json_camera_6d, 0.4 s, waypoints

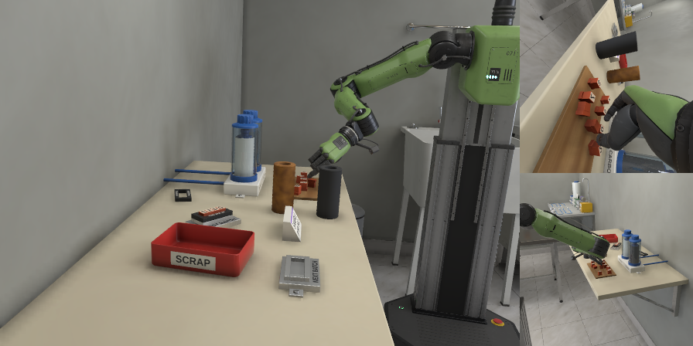R 161 1 1357, -64 64 43, -42 18 -89, 16, tips 15 25 124, 15 68 125, 6 44 74, -10 40 66. Base. Camera 376, 4 -97 -24
{"arm": {"position": [0.161, 0.001, 1.357], "rotation": [0.648, 0.746, -0.156, -0.419, 0.177, -0.890], "gripper": 0.016, "thumb": [0.015, 0.025, 0.124], "index": [0.015, 0.068, 0.125], "middle": [0.006, 0.044, 0.074], "ring": [-0.010, 0.040, 0.066]}, "base": [0.000, 0.000, 0.000]}

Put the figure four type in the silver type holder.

{"arm": {"position": [0.161, 0.025, 1.363], "rotation": [0.672, 0.726, -0.150, -0.422, 0.208, -0.882], "gripper": 0.016, "thumb": [0.015, 0.025, 0.124], "index": [0.015, 0.068, 0.125], "middle": [0.006, 0.044, 0.074], "ring": [-0.010, 0.040, 0.066]}, "base": [0.000, 0.000, 0.000]}
